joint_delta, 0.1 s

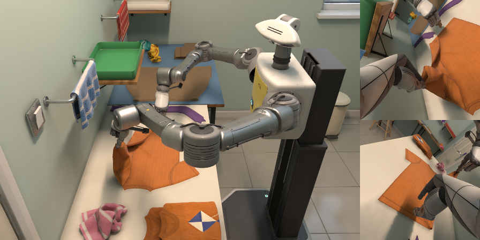R joints 51 66 -56 125 84 -52 -26, 551 -167 74, 17 0 -99, 3 100 0, 14, tips 15 29 134, 17 72 135, 7 47 80, -11 43 71. L joints 86 61 -84 103 95 -38 -29, 713 141 171, 33 5 -94, -14 99 0, 0, tips 17 -43 135, 18 -54 135, 7 -48 68, -11 -47 60. Torso joints 651. Base. Camera 453 1150 984, 0 -82 -57, -100 0 -1

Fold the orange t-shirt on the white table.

R500500500500501500500499t500500500i500500500m500500499r500500500 L486470502444516504457500t502482494i503517492m500501500r500501500
